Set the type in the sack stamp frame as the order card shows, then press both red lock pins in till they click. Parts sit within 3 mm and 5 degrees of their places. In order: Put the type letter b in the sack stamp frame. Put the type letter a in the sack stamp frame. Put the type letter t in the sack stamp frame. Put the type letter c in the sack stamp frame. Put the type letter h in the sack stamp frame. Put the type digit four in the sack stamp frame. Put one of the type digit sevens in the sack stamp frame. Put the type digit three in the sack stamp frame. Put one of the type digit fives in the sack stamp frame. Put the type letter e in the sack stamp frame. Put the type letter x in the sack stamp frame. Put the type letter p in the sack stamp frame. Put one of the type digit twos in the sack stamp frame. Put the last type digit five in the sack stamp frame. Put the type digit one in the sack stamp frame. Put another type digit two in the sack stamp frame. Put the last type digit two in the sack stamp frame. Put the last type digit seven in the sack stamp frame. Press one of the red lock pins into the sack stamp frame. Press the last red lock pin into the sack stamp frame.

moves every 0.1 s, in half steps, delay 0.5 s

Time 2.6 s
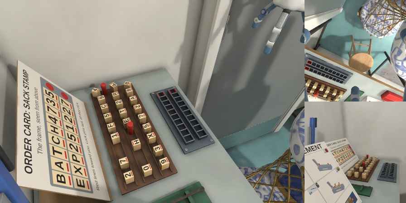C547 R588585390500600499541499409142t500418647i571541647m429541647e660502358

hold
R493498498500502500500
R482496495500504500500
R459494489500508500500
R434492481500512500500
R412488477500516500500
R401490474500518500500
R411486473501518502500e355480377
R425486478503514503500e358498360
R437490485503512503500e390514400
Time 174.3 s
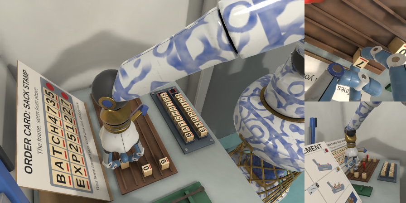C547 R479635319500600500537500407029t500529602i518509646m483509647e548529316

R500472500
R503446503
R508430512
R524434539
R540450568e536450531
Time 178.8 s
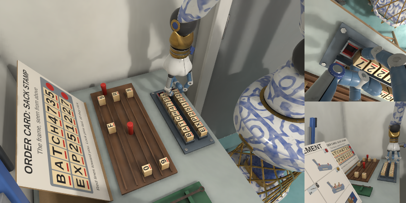C547 R518635384499600499543499410029t500529602i518510646m484509646e558507355

Rm504496502
Rm504496502
Rm503496501
Rm500500499
Rm498502499
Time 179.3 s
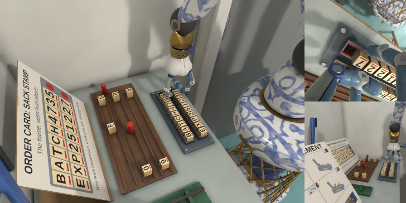C547 R518635384499600498543499410039t500529602i525514646m478513645e558507356

Rm497503499
R500498500t500488521i495497500m503500500
R500486500t500452542i499499500m500501500
R499470498500502500500t500452539e527484507
R488448487500510500500t500463522
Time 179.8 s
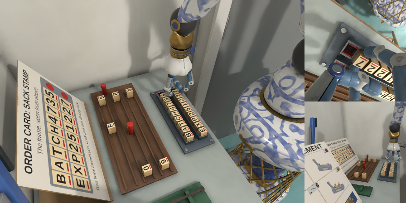C547 R518635384499600498543499410033t500529602i521512647m481509647e558507355

R473436470500522500500t500485506i501501500
R451446443500540500500
R433466425500554500500
R423484414499562498500t500498501
R423494412499562498500
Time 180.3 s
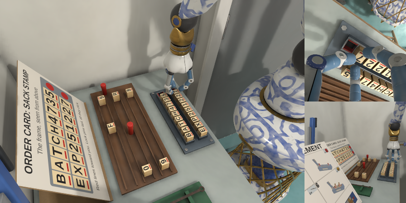C547 R518630384499600499542499409023t500486643i520511647m480511647e560506356

R423500412500562500500t500499500e460538432
R423502414498564501500
R427508419498560501500
R436514429499552502500
R457518450499536502500
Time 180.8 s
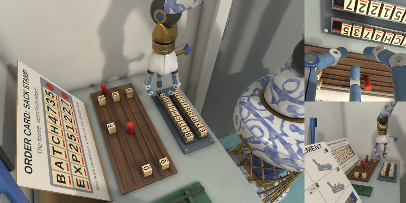C547 R503620367500600500500500400030t500477647i520512647m480511647e563505347

R476520474499520502500
R490512493
R498504499
hold
R500500500500500500500
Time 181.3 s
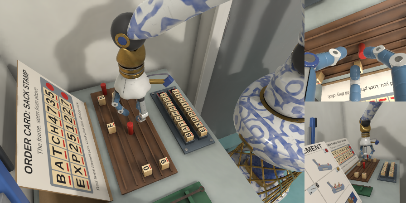C547 R485623346500600500450501413031t500476647i520512647m480511647e553516331

hold
hold
R500510500
R499520498
R499524498
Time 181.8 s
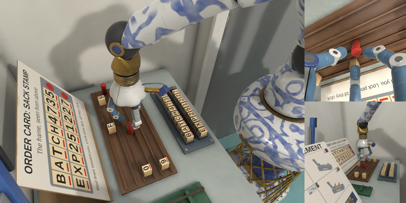C547 R483625344500600500446500416031t500476647i520512647m480511647e551519328

R499522498
R500518500
R500514500
hold
R500502500
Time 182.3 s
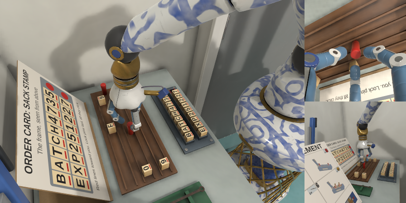C547 R483628344500600500446500416031t500476647i520512647m480511647e550520328

hold
hold
Rt500505500i495497500m505497500
hold
Rt500505500m505497500
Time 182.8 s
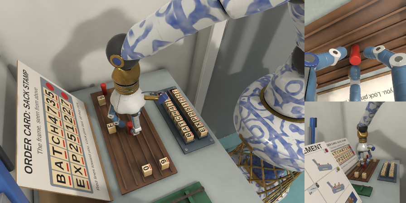C547 R483631343500600500446500416031t500476647i520512647m480511647e548522328

Rt500505500i495497500m505497500
Rt500505500i495497500m505497500
Rt500505500i495497500m505497500
Rt500502499i496497498m505497498
Rt500508496i489493493m512493493
Rt500513492i482490488m518490487
Rt500515492i481489488m519489487
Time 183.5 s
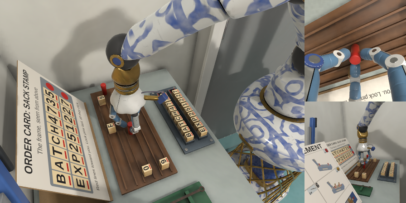C547 R483631343500600500446500416017t500483647i515509647m486508647e548522328

R500492500
R500480500e509494495
R503458503m518490489e518484499
R506432507e529472506
R518426528
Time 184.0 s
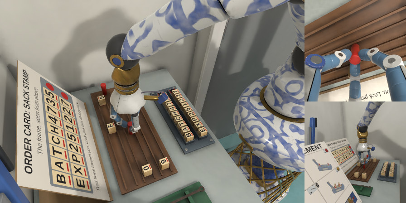C547 R483631343500600500446500416013t500485646i513507646m488506646e548522328

R537442558
R551466585
R558484596
R560496595
R561504597
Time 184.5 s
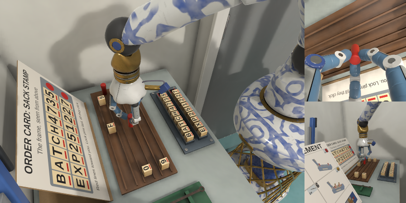C547 R483621345499600500446500416013t500485646i513507646m488506646e552519328

R557512592e507488533
R550524581
R538532560
R522532533
R508522514
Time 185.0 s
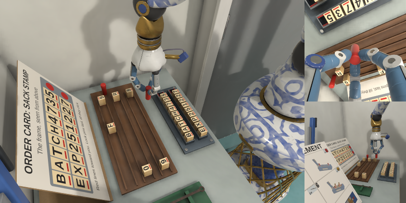C547 R497614367499600500446499416013t500485646i513507646m488506646e560508339

hold
R500502500
hold
hold
R499508498501500496500
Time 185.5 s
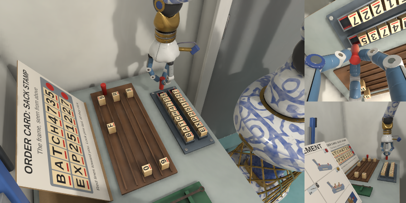C547 R507621383500600500446499416013t500485646i513507646m488506646e559507347

R499516498500500494500
R498522499
R498520501
R500516500
R499514498
R500512500
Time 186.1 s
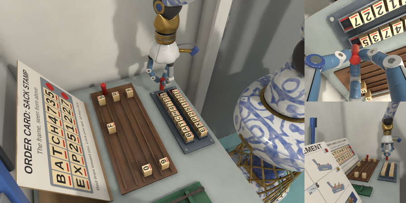C547 R507622383501600500446500416013t500485646i513507646m488506646e558508346

R501510502
hold
hold
hold
R500506500
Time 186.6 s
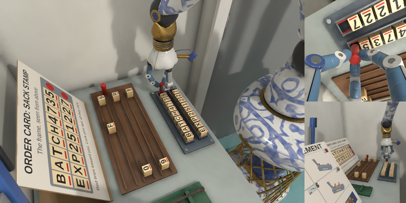C547 R507627383503600500446502416013t500485646i513507646m488506646e554511346

R500512500
R500514500
R500514500
R500514500
R500516500
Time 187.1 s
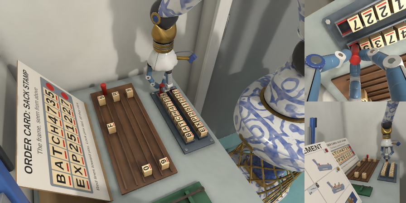C547 R507629383502600500446501416013t500485646i513507646m488506646e553511346

R499514498
R500512500
hold
hold
R500502500
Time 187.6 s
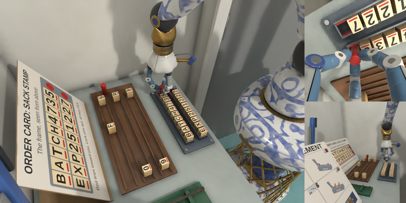C547 R507631383502600500446501416012t500485646i512507646m488506646e552512347

R502498499
R500498500
R500498500
hold
hold
Rt500508497i491494495m509495496
